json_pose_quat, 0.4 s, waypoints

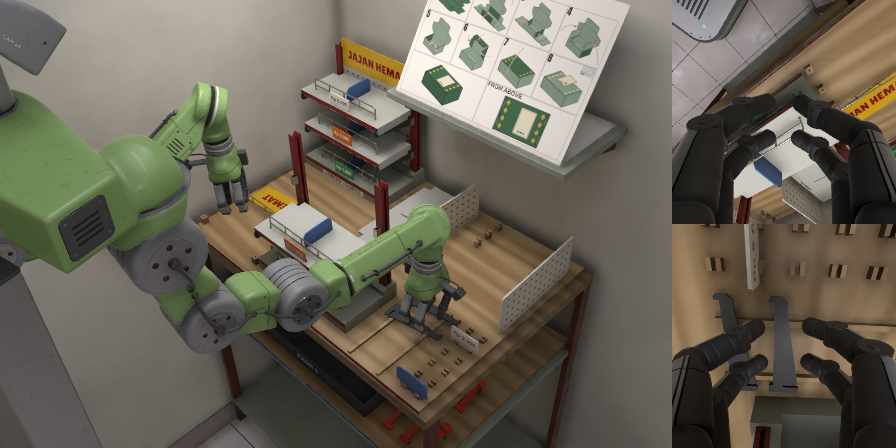R 565 -351 914, 1 0 -100, -99 13 0, 31, tips 18 -23 146, 18 23 147, -18 23 146, -18 -24 147. L 484 74 1099, 9 -1 -100, 77 63 6, 13, tips 19 14 146, 18 -15 147, -18 -15 146, -18 15 147. Base. Camera -357 -872 2062, 60 48 -64, 58 -81 -6
{"right": {"position": [0.565, -0.351, 0.914], "rotation": [0.003, -0.659, 0.752, -0.001], "gripper": 0.031, "thumb": [0.018, -0.023, 0.146], "index": [0.018, 0.023, 0.147], "middle": [-0.018, 0.023, 0.146], "ring": [-0.018, -0.024, 0.147]}, "left": {"position": [0.484, 0.074, 1.099], "rotation": [0.041, 0.429, 0.902, 0.013], "gripper": 0.013, "thumb": [0.019, 0.014, 0.146], "index": [0.018, -0.015, 0.147], "middle": [-0.018, -0.015, 0.146], "ring": [-0.018, 0.015, 0.147]}, "base": [0.000, 0.000, 0.000]}

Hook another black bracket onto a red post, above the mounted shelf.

{"right": {"position": [0.567, -0.353, 0.875], "rotation": [0.000, -0.644, 0.765, 0.000], "thumb": [0.018, -0.024, 0.146], "middle": [-0.018, 0.024, 0.147], "ring": [-0.018, -0.024, 0.146]}, "left": {"position": [0.484, 0.074, 1.100], "rotation": [0.042, 0.429, 0.902, 0.013]}}
